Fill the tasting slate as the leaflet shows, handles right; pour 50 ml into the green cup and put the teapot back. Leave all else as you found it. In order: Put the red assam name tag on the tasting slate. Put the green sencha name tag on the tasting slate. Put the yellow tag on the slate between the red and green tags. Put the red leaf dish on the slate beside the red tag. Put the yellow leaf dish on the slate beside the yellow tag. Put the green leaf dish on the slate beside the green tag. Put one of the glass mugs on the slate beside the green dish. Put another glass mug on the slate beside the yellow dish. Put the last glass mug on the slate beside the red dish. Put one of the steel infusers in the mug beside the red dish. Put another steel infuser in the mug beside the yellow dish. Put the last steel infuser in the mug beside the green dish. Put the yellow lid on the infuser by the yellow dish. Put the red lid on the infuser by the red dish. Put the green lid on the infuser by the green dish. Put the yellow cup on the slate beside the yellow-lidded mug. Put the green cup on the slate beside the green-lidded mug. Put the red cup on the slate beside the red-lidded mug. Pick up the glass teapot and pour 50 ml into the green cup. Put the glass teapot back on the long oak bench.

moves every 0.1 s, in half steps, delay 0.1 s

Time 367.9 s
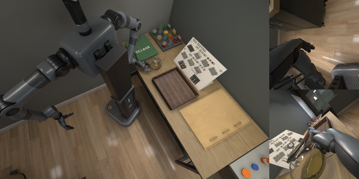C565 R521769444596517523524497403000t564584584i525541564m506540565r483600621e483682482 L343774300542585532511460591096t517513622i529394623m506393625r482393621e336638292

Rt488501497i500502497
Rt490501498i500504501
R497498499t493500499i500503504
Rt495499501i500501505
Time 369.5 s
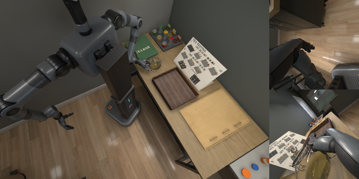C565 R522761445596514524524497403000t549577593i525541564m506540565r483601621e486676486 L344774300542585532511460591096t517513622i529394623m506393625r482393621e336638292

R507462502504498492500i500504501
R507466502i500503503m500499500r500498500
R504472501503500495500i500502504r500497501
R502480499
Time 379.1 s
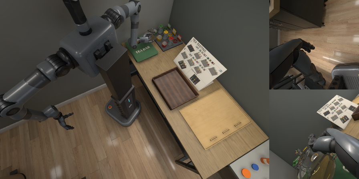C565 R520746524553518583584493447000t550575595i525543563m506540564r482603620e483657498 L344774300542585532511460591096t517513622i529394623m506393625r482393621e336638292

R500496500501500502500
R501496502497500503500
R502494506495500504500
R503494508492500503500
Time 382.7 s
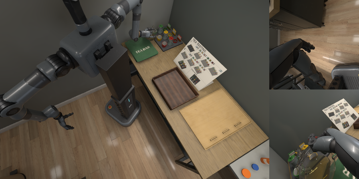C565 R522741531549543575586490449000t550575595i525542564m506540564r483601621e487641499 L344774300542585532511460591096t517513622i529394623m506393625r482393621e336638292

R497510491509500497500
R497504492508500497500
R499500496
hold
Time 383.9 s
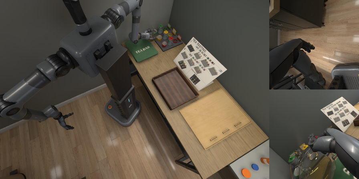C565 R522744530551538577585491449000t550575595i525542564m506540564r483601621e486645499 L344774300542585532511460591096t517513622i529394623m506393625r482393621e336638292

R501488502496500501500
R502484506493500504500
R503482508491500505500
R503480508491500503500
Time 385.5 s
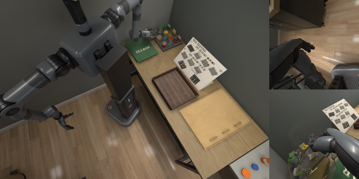C565 R522742531550543575586490449000t550575595i525542564m506540564r483601621e487642499 L344774300542585532511460591096t517513622i529394623m506393625r482393621e336638292

R498500494
hold
hold
hold
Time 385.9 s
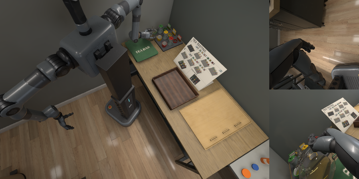C565 R522743530550541576586491449000t550575595i525542564m506540564r483601621e487642499 L344774300542585532511460591096t517513622i529394623m506393625r482393621e336638292

hold
R499498496504500499500
R497500492508500497500
R494502489511500494500
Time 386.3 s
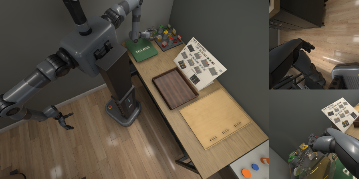C565 R522743530550540577585491449000t550575595i525542564m506540564r483601621e486644499 L344774300542585532511460591096t517513622i529394623m506393625r482393621e336638292

R494504487513500494500
R493506485515500495500e488530502
R492506484519500494500e484532503
R492508482520500491500
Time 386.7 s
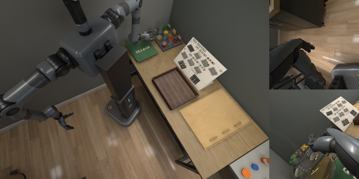C565 R521744528552531580585492448000t550575595i525542564m506540564r483601621e484649500 L344774300542585532511460591096t517513622i529394623m506393625r482393621e336638292

R492508475518502492500i500500501m500501501
R494502456516506492500i500501501
R495496434513512494500r500497501
R496492423509516495500i500502502r500497501
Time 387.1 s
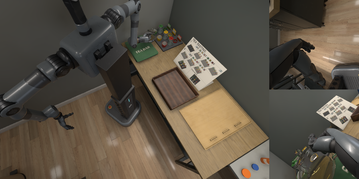C565 R520745520556518581583494445000t550575595i525542564m506541564r483601621e483656499 L344774300542585532511460591096t517513622i529394623m506393625r482393621e336638292

R495490422505516496500r500496501
R498490423505516496500i500502503m500499501
R498490423505516496500
R498488425503516497500
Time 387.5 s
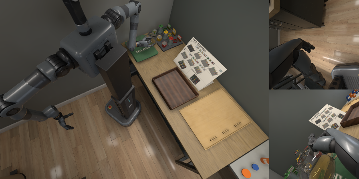C565 R519744504565514574576494435000t550575595i525542564m506540565r483600621e483658498 L344774300542585532511460591096t517513622i529394623m506393625r482393621e336638292

R498488425503516497500
R499490427505518496500i500500501m500500499r500501499
R501492426505518496500
R501494428505518496500r500501499
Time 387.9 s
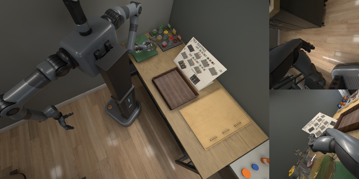C565 R519742487574512566567493426000t550575595i525542564m506540564r483601621e485660496 L344774300542585532511460591096t517513622i529394623m506393625r482393621e336638292

R504496429505518496500i500500502
R505498431503518497500i500501503m500500501r500498501
R507502432503518497500r500497502
R510506436505520496500
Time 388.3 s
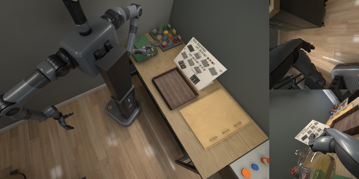C565 R520742472582509556557493418000t550575595i525541564m506540564r482602621e486663494 L344774300542585532511460591096t517513622i529394623m506393625r482393621e336638292

R513510439505520496500
R514512441505520496500
R517514442504520494500
R517516444504520494500
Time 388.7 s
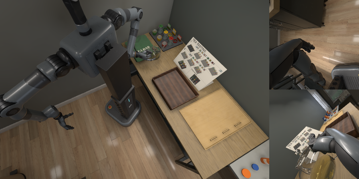C565 R524744458590506544544495410000t550575595i525541564m506540564r483601622e487668491 L344774300542585532511460591096t517513622i529394623m506393625r482393621e336638292

R518516448503520497500
R516516454504518499500
R515518461503516497500
R508526474503510497500
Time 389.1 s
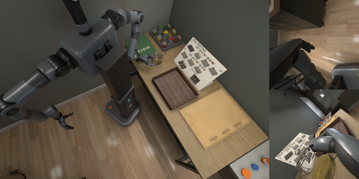C565 R528748447595503531532496405000t550575595i525541564m506540564r483601622e488672487 L344774300542585532511460591096t517513622i529394623m506393625r482393621e336638292

R506534485501506497500i500501500r500500499
R503534495i500502500r500500498
R499530498i500502501
R498526501r500499499
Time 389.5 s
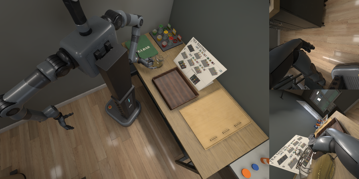C565 R529756444596502528528496404000t550575595i525542563m506540564r482601620e487678484 L344774300542585532511460591096t517513622i529394623m506393625r482393621e336638292

R498520501i500501503m500499501r500498501
R496516499i500501504r500497502
R491514499
R487512498
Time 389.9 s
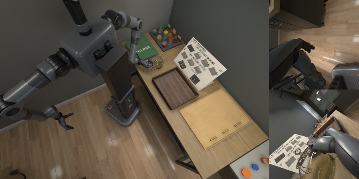C565 R528760444596502527528496404000t550575595i525542564m506540565r483601621e485682482 L344774300542585532511460591096t517513622i529394623m506393625r482393621e336638292

R485510499
R485512499i500501500m500501499r500499500
R485512501e484512497
R485512501i500500499e483512499
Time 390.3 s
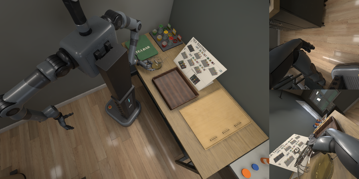C565 R525763444596502527528496404000t549576594i525542564m506540565r483601621e483684481 L343774300542585532511460591096t517513622i529394623m506393625r482393621e336638292

R485512501r500497500
R487512500
R487512500i500501500r500496501
hold
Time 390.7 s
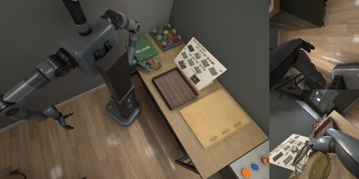C565 R522765444596502527527496404000t549577593i525542564m506541564r483600621e480687480 L343774300542585532511460591096t517513622i529394623m506393625r482393621e336638292

hold
hold
Rt517484509i500500499r500502500
Rt523473513i500499498
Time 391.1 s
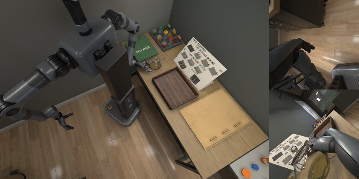C565 R522766444596502527527496404000t549577593i525542565m506541564r483600621e480687480 L343774300542585532511460591096t517513622i529394623m506393625r482393621e336638292

Rt524472510r500503499
Rt520481501r500501500
R497500499t509502494r500499500
Rt503512491i500501501
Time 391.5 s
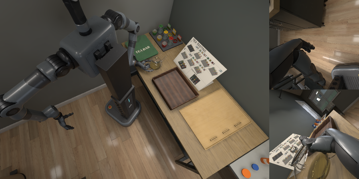C565 R522766444596502528528496404000t578548604i525541563m506541564r482602621e480687479 L344774300542585532511460591096t517513622i529394623m506393625r482393621e336638292

Rt501514490i500502502
R500500500t501511491i500502502
Rt501506494
hold
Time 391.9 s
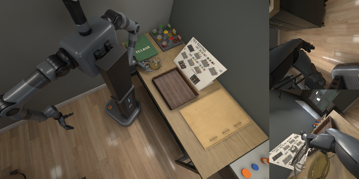C565 R522766444596502528528496404000t580564592i525543565m506541564r483601621e480687479 L343774300542585532511460591096t517513622i529394623m506393625r482393621e336638292

Ri500499499
Ri500498498
Ri500497497
Ri500497498
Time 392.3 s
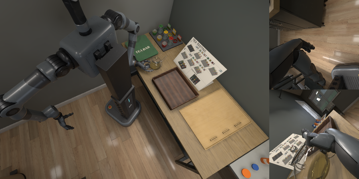C565 R522766444596502528528496404000t580566590i525542564m506541564r483601621e480687479 L343774300542585532511460591096t517513622i529394623m506393625r482393621e336638292

hold
R501500502i500501500
Ri500503502
Ri500505503
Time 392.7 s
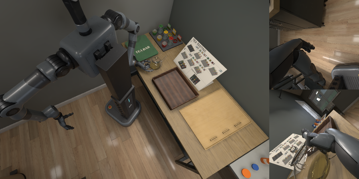C565 R522766444596502528528496404000t580566590i525540563m506541564r483601621e480687479 L343774300542585532511460591096t517513622i529394623m506393625r482393621e336638292

Ri500505503r500499500
Ri500504502r500498500
Ri500501501
R497502499i500497499r500497501
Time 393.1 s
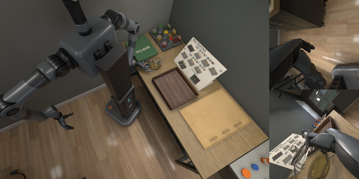C565 R522766444596502528528496404000t580566590i525546566m506541564r483601621e480687479 L343774300542585532511460591096t517513622i529394623m506393625r482393621e336638292

R491504499i500495498
R486506496i500494498
R484508495i500495497r500500501
R482508496i500498496r500501500
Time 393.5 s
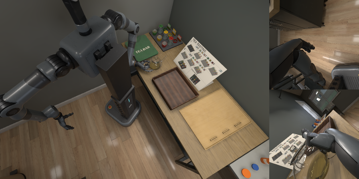C565 R520768444596501528528496404000t580566590i524539565m506541564r483599622e479689478 L344774300542585532511460591096t517513622i529394623m506393625r482393621e336638292

R484506495i500502496r500502499
R491504497i500504500m500499501
Ri500503502
Ri500503504
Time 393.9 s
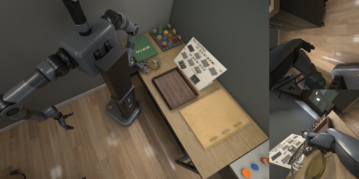C565 R517769443596502528528496404000t580566590i525541562m506540565r483600621e478690478 L343774300542585532511460591096t517513622i529394623m506393625r482393621e336638292

Ri500503505
Ri500503505
Ri500501503m500501500
Ri500498504m500501508
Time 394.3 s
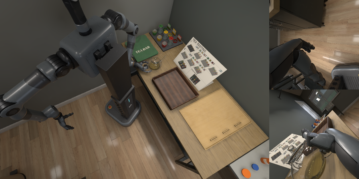C565 R517769443596502528528496404000t580566590i525544568m506540565r483601621e478690478 L343774300542585532511460591096t517513622i529394623m506393625r482393621e336638292

Ri500498504
Rt501499500i500502507m500501508
R500500500t502499500i500502508m500502509
Rt502498500i500503508m500503509
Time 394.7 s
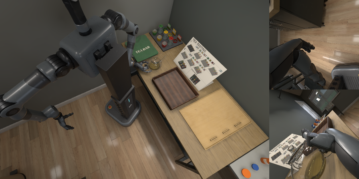C565 R517769443596502528528496404000t581565590i525544574m506541574r483601621e478690478 L343774300542585532511460591096t517513622i529394623m506393625r482393621e336638292

Ri500503508m500503509
Ri500504508m500504509
Ri500505508m500505509
Ri500505507m500506509
